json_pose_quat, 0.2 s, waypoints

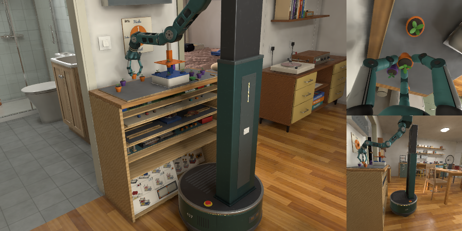R 611 178 896, -5 10 -99, -100 8 5, 33, tips 0 -24 152, 24 14 152, -20 12 152. Base. Camera -976 1150 1307, 72 -59 -37, -65 -76 -4
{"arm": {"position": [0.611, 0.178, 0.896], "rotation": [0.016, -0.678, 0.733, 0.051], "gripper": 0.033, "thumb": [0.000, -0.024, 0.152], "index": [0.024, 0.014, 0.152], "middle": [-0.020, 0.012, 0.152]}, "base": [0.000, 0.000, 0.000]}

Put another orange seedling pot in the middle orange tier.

{"arm": {"position": [0.596, 0.156, 0.928], "rotation": [0.016, -0.680, 0.731, 0.053], "gripper": 0.019, "thumb": [0.000, -0.016, 0.149], "index": [0.013, 0.007, 0.148], "middle": [-0.009, 0.005, 0.147]}}
